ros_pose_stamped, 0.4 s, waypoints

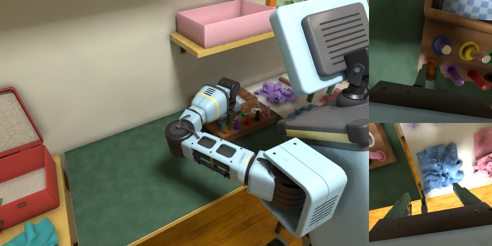R 396 -271 168, 1 0 -100, -1 -100 0, 107. L 519 127 67, 2 0 -100, -1 -100 0, 19. Base. Camera -148 611 762, 72 -31 -63, -44 -89 -7
right_pose: {position: {x: 0.3957, y: -0.2712, z: 0.1677}, orientation: {x: 1.000, y: -0.005, z: 0.006, w: 0.001}}
right_gripper: {position: 0.1074}
left_pose: {position: {x: 0.5186, y: 0.1274, z: 0.0671}, orientation: {x: 1.000, y: -0.004, z: 0.008, w: 0.000}}
left_gripper: {position: 0.0189}
base: {forward: 0.0000, left: 0.0000, turn_left: 0.000}

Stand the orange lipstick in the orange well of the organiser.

right_pose: {position: {x: 0.3958, y: -0.2712, z: 0.1677}, orientation: {x: 1.000, y: -0.005, z: 0.006, w: 0.001}}
left_pose: {position: {x: 0.5187, y: 0.1274, z: 0.0670}, orientation: {x: 1.000, y: 0.001, z: 0.008, w: 0.000}}
left_gripper: {position: 0.0303}
base: {forward: 0.0000, left: -0.0001, turn_left: 0.000}
